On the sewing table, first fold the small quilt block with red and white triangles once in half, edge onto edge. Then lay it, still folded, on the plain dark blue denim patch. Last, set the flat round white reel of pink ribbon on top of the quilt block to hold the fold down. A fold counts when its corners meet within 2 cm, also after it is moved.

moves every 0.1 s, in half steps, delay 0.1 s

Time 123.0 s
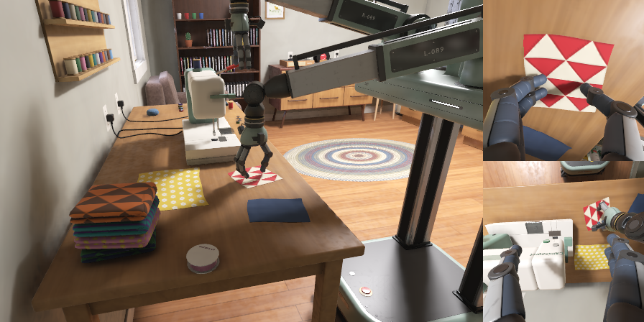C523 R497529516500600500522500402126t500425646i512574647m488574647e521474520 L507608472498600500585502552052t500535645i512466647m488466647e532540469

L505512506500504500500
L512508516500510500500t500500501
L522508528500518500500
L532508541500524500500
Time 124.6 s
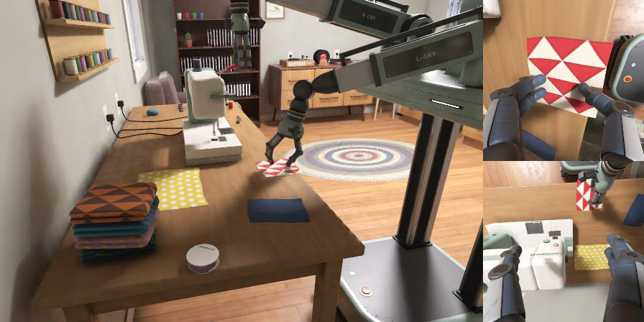C523 R497529517500600500522500402126t500425646i512574647m488574647e521474520 L531607489469595493592532521049t500532645i512466647m488466647e570540485

L512478503499502511500t500513502
L518476504497500510500
L536478507499500511500t500501500
L554484511497500512500t500493499
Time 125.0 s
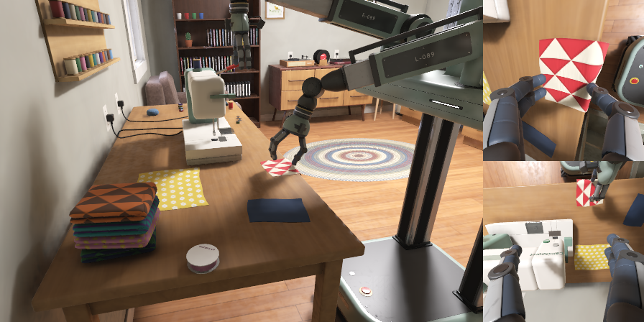C523 R497529517500600500522500402126t500425646i512574647m488574647e521474520 L533603490463592492590538521063t500545647i512466647m488466647e577539486

L557492511497500512500t500491499
L549496510499500511500t500493499
L531498507
L515500503500500503500
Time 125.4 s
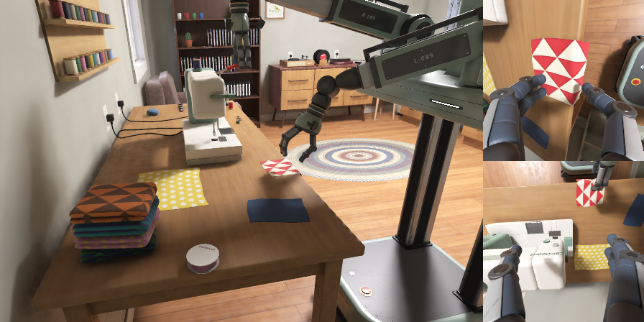C523 R497529517500600500522500402126t500425646i512574647m488574647e521474520 L542602492456589491587545520054t500536646i512466647m488466647e590538487

hold
hold
hold
hold
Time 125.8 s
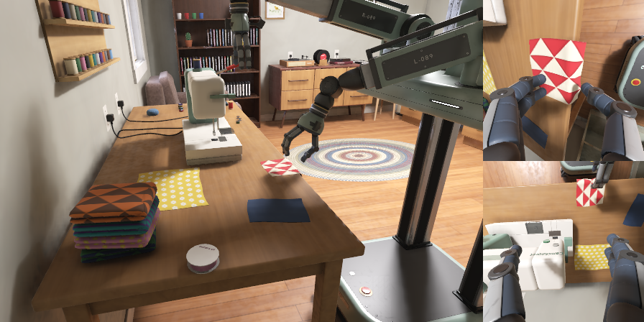C523 R497529517500600500522500402126t500425646i512574647m488574647e521474520 L543602492456589490587545520054t500536646i512466647m488466647e590538487

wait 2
L494512499
L492526499
L490540500
L490544500
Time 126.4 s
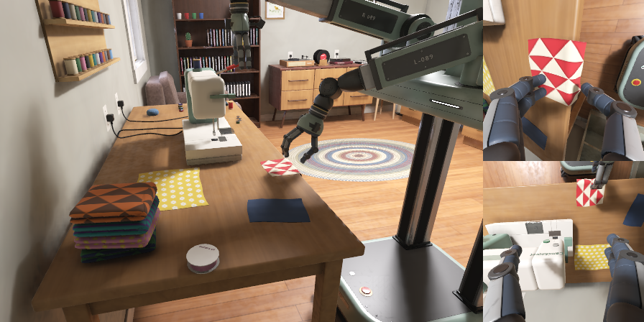C523 R497529517500600500522500402126t500425646i512574647m488574647e521474520 L542604492456589490587545520054t500536646i512466647m488466647e590540487

L493544501
L496538501
L499530498
L499522498
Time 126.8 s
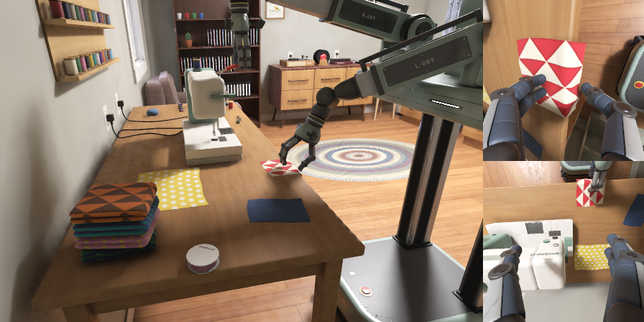C523 R497529517500600500522500402126t500425646i512574647m488574647e521474520 L541612492456589490587545520054t500536646i512466647m488466647e588547488

L496512498
L493508498
L488506497
L486504495
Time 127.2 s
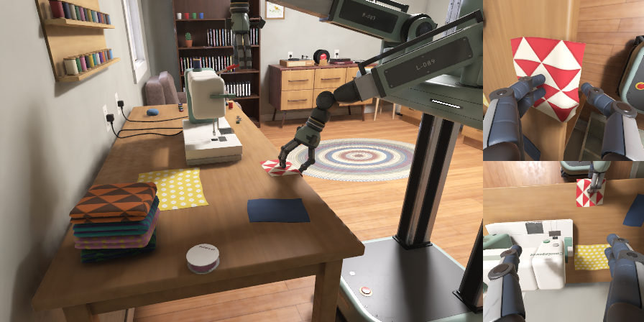C523 R497529517500600500522500402126t500425646i512574647m488574647e521474520 L540614492455589490587546520055t500536646i512465646m488464646e588548488

L489498496m500502500
L493492498i500502500
hold
hold
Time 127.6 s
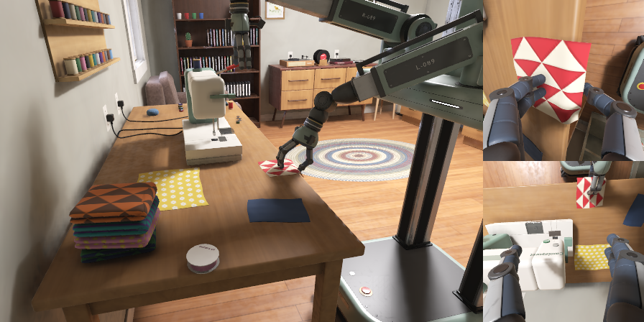C523 R497529517500600500522500402126t500425646i512574647m488574647e521474520 L539613492456589490587545520054t500536646i512466647m488465646e586547488

L500494500500500500500i500500501
L500496500i500499500
hold
hold
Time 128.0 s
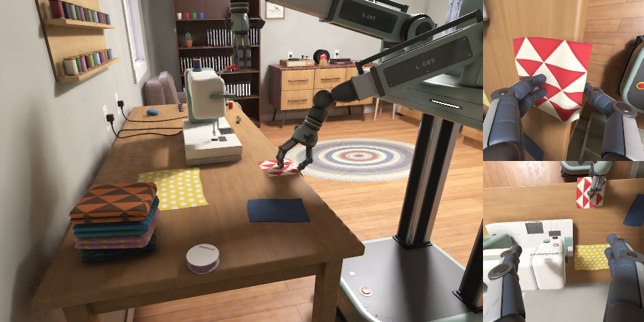C523 R497529517500600500522500402126t500425646i512574647m488574647e521474520 L538613492456589490587545520053t500536646i512465647m488466646e586547488

L496498498m500499500
L493496498
L493488498
L496478498
L499470498
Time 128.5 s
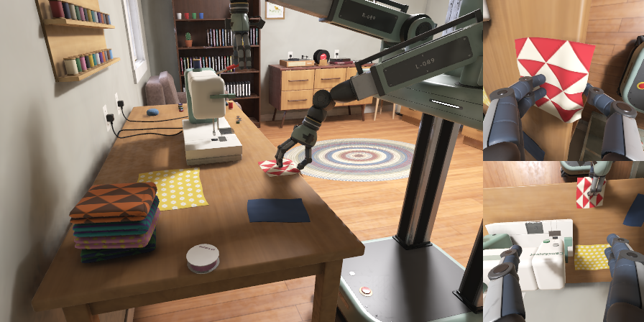C523 R497529517500600500522500402126t500425646i512574647m488574647e521474520 L538612492456589490587545520054t500536646i512465647m488465646e585547488

L502466499t500495500i500505500m500505500
L503474500
L503484500t500495500i500505500m500505500
L504494499t500494500i500505500m500505500
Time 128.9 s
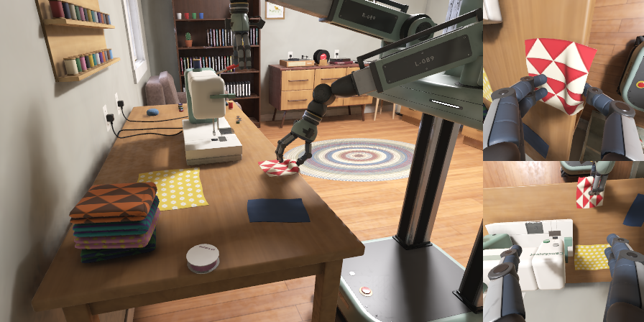C523 R497529517500600500522500402126t500425646i512574647m488574647e521474520 L538607492456589490587545520046t500532646i512469647m488469646e585542487

L504498499t500494500i500505500m500505500
L506500501t500494500i500505500m500505500
L506502501t500494500i500505500m500505500
L506502501t500494500i500505500m500505500
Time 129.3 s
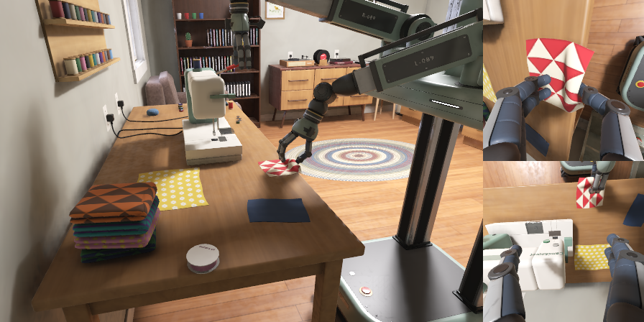C523 R497529517500600500522500402126t500425646i512574647m488574647e521474520 L538607492456589490587545520034t500525646i512474647m488474646e586542487

L506502501t500494500i500505500m500505500
Lt500494500i500505500m500505500
L506500501t500494500i500505500m500505500
L506500501t500494500i500505500m500505500
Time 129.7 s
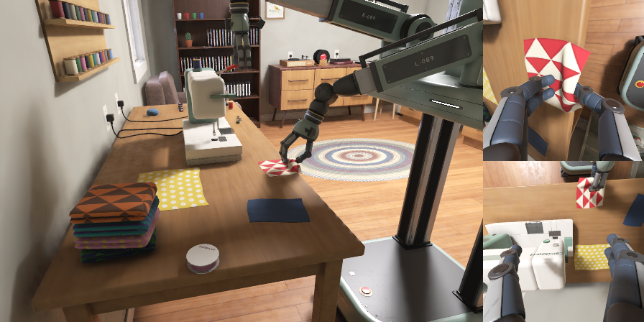C523 R497529517500600500522500402126t500425646i512574647m488574647e521474520 L539607492456589490587545520021t500518646i512480647m488480646e587543488

L506502501t500494500i500505500m500505500
L504502502i500505500m500505500
L504502502i500505500m500505500
L506500501i500505500m500505500
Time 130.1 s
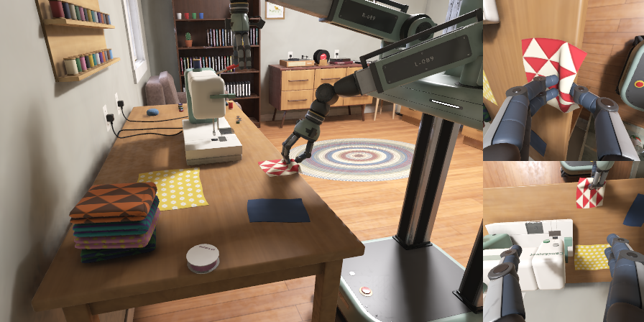C523 R497529517500600500522500402126t500425646i512574647m488574647e521474520 L540608492456589490587545520010t500512646i512485647m488485647e587543488

L506500501t500495498i500503499m500503499
Lt500490496i500506498m500506498
Lt500489496
Lt500495498i500503499m500503499
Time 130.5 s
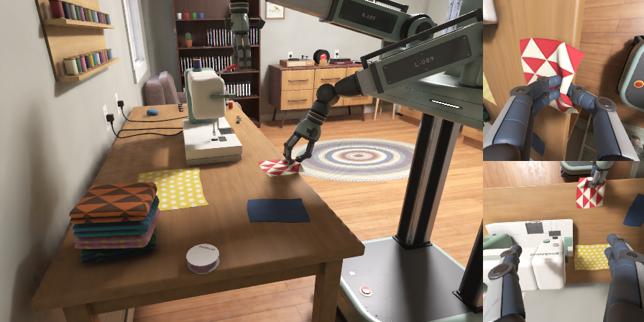C523 R497529517500600500522500402126t500425646i512574647m488574647e521474520 L541608492456589490587545520000t500507644i512490646m488490646e588543488

Lt500498500m500501500
Lt500500501i500501500m500501500
Lt500501501i500499500m500499500
hold
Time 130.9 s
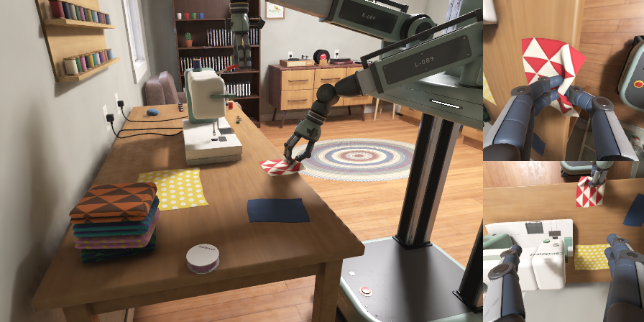C523 R497529517500600500522500402126t500425646i512574647m488574647e521474520 L541608492456589490587545520000t500504644i512491646m488491646e588543488

hold
Lm500500501
Lt500498500i500502500m500502500
L500494500t500498499
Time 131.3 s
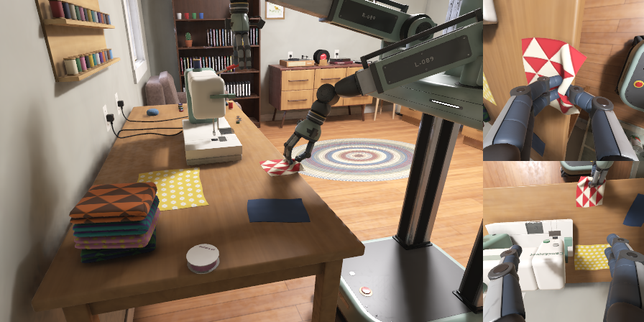C523 R497529517500600500522500402126t500425646i512574647m488574647e521474520 L541608492456589490587545520000t500505644i512491646m488491646e588543488

L499488498500500497500t500498499i500503500
L495482496503500488500t500497499i500503499m500502499
L488478494506500478500
L481476495507500469500
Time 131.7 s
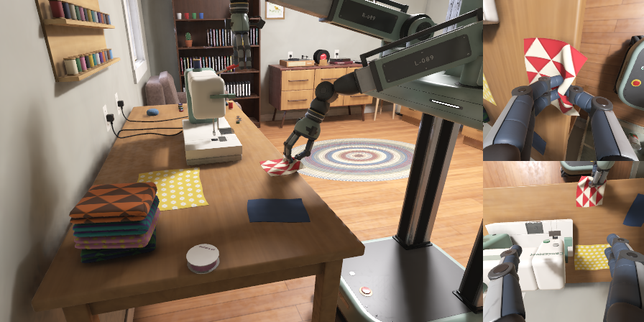C523 R497529517500600500522500402126t500425646i512574647m488574647e521474520 L540606492459591491588542520000t500504644i512491646m488491646e587542488

L472476494509500463500
L467478493508500458500
L463484491510500457500m500503499
L460488491510500457500
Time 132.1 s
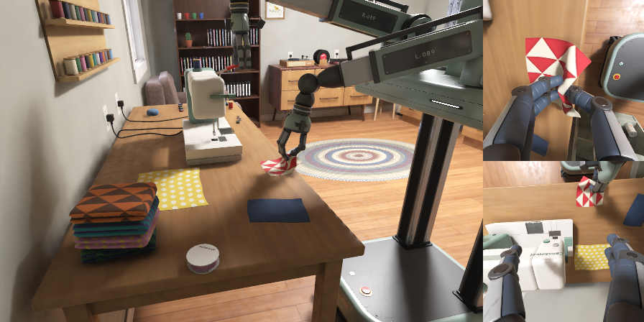C523 R497529517500600500522500402126t500425646i512574647m488574647e521474520 L536603491480598495595521522000t500504645i512491646m488491646e574536485

L457494490510500457500
L454498490510502457500
L454504490510502457500
L454510490510500457500
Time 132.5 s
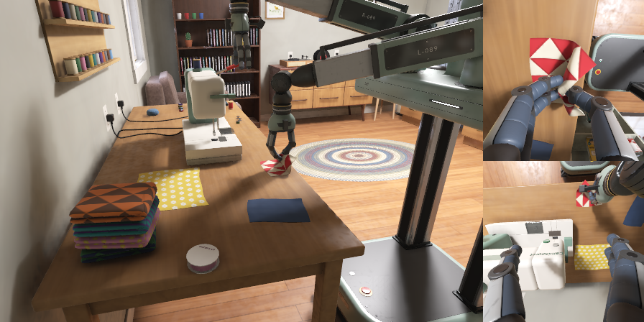C523 R497529517500600500522500402126t500425646i512574647m488574647e521474520 L529602489508600502597492522000t500504645i512491646m488491646e547535482

L457514490509500460500
L463516491509500463500
L471516492507500469500
L484510495
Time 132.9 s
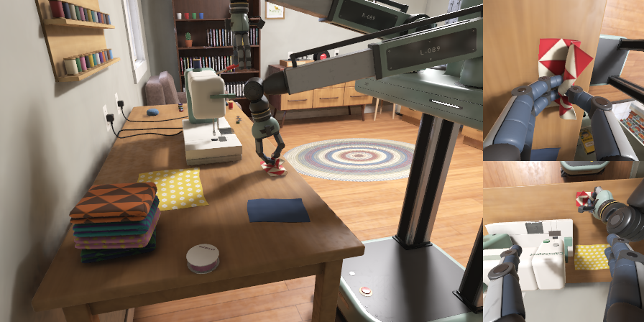C523 R497529517500600500522500402126t500425646i512574647m488574647e521474520 L523605488528596507593471521000t500504645i512491646m488491646e532539479

hold
hold
hold
hold
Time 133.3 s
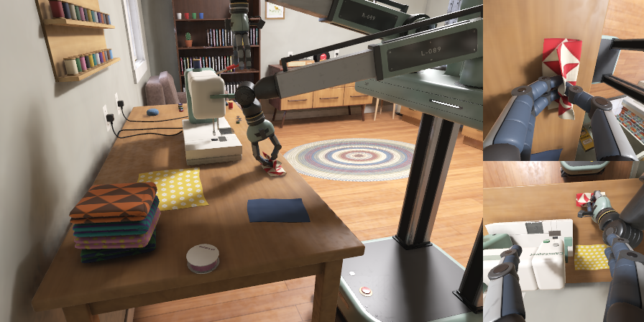C523 R497529517500600500522500402126t500425646i512574647m488574647e521474520 L522606488533594508592466521000t500504645i512491646m488491646e525542478

L500504500t500495498i500504499m500504499
L503508500t500487493i500510496m500510496
L506512501t500479487i500517492m500517492
L507512502500500503500t500478486i500518491m500518491
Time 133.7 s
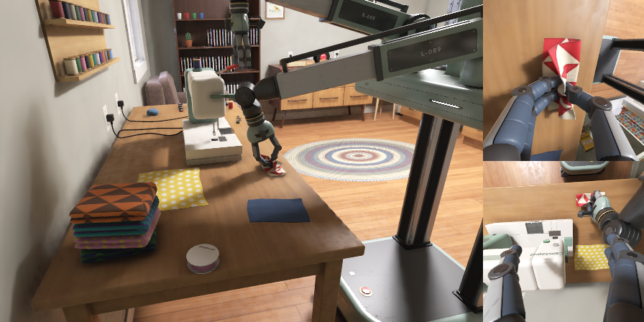C523 R497529517500600500522500402126t500425646i512574647m488574647e521474520 L522607488533594508592466521000t500504644i512492646m488492646e526543478

L504508502497500512500t500488492i500510495m500510495
L500504500495500526500t500507499i500495499m500494499
L499502498493500536500t500521501i500484501m500484501
L497500500491500540500t500523502i500481502m500481502
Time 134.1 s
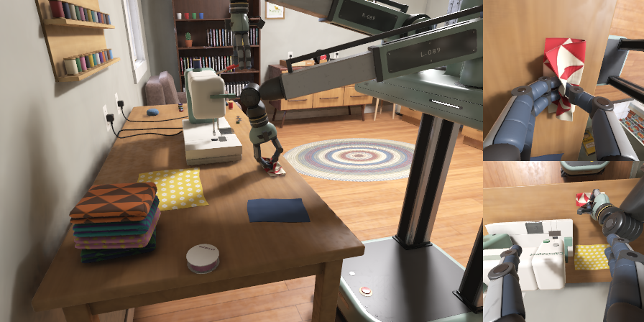C523 R497529517500600500522500402126t500425646i512574647m488574647e521474520 L522608488525597506594475522000t500506643i512491645m488491645e529543479

L498500501490500543500i500486502m500486502
L497502500490500543500t500507501i500491501m500491501
L499504498490500543500i500494501m500494501
L499502498492500542500
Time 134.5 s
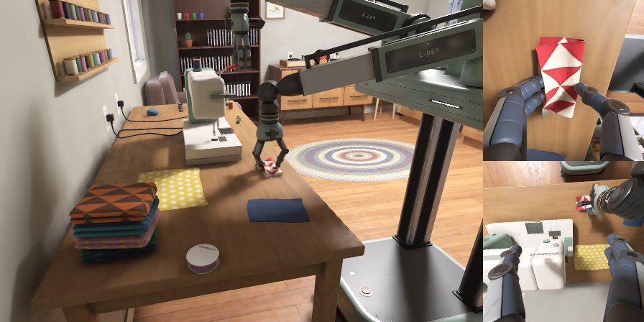C523 R497529517500600500522500402126t500425646i512574647m488574647e521474520 L521609488500600500597500522034t500526646i512476646m488475646e543541481

L499500498492500542500t500499500i500498500m500499500
L499502498491500540500i500501500m500501500
L494504499493500531500t500494499i500505499m500504499
L490504497t500491498i500508498m500507498
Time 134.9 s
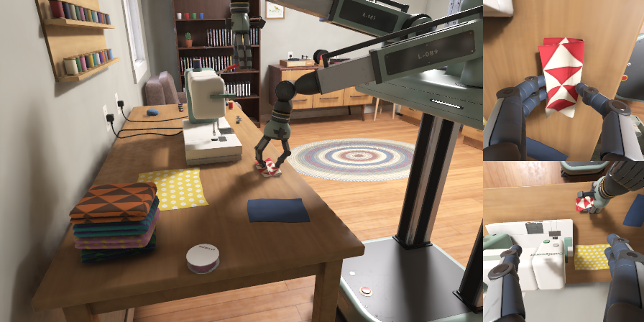C523 R497529517500600500522500402126t500425646i512574647m488574647e521474520 L521608488476597495594525522034t500526645i512474647m488474647e558541484

L490504497t500490498i500509498m500509498
L490502497t500495499i500505499m500506499
Lm500503500
Lt500501501
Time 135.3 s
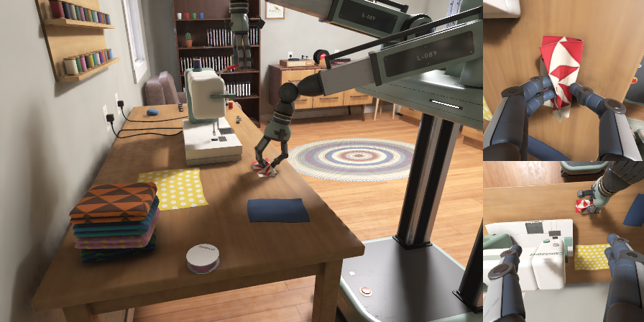C523 R497529516500600500522500402126t500425646i512574647m488574647e521474520 L519608487473596494594528521019t500517643i512482645m488482645e559542484

Lt500502501i500500501m500499501
Li500499501
Lt500502501
hold
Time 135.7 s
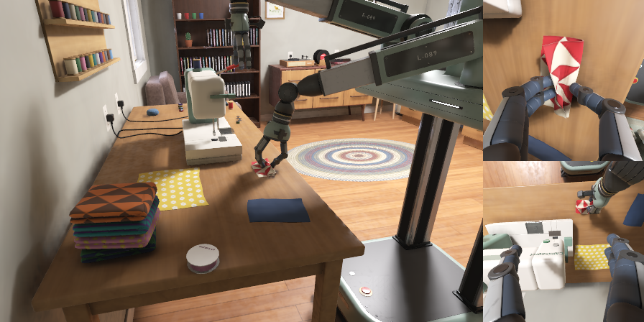C523 R497529517500600500522500402126t500425646i512574647m488574647e521474520 L519608487473596494594528521020t500518644i512481646m488481646e558542484

Lt500502501
hold
L500496500t500503501m500499500
L496488498t500505502i500497501m500497501
L489478496t500510502i500492501m500492501
L481474495t500511500i500489500m500490500
L475478494t500509500i500491500
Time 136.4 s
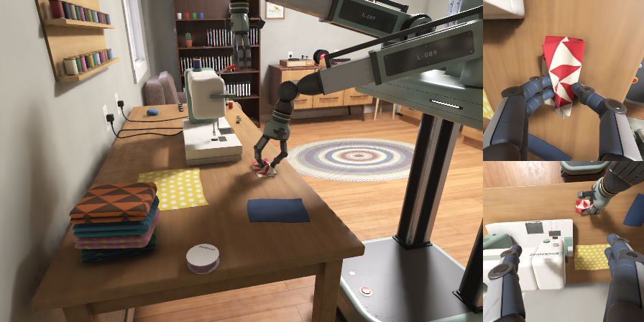C523 R497529517500600500522500402126t500425646i512574647m488574647e521474520 L518607487473596494594528521028t500523646i512478647m488478647e558541483

L468486495m500495500
L465496491t500502500
L465504491
L465510491
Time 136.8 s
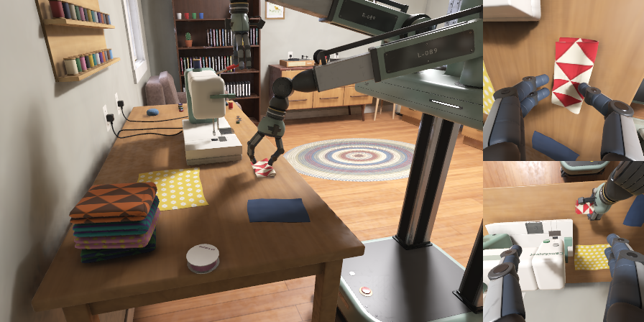C523 R497529517500600500522500402126t500425646i512574647m488574647e521474520 L514604486473596494594528521045t500532646i512470647m488470647e553539483

L472512494
L478514494
L488512497
L493510498
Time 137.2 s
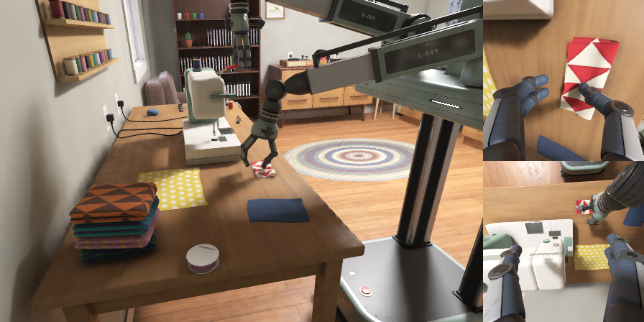C523 R497529517500600500522500402126t500425646i512574647m488574647e521474520 L508606485473596494594528521045t500532645i512470647m488470647e548541482

hold
L499506498500500500500
hold
hold
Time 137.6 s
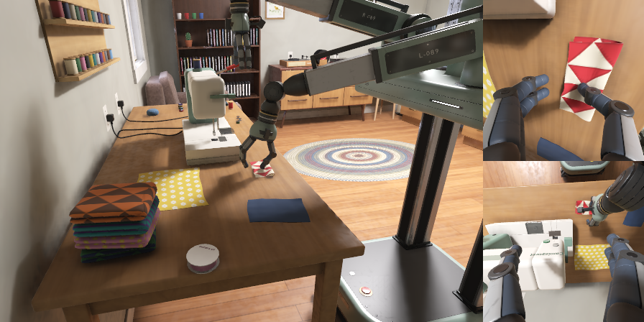C523 R497529517500600500522500402126t500425646i512574647m488574647e521474520 L508607485473596494594527521044t500530645i512470647m488470647e547541482

L511502504500508503500t500502501
L526502508498514504500
L544500511499512506500t500503501
L560500512498504507500
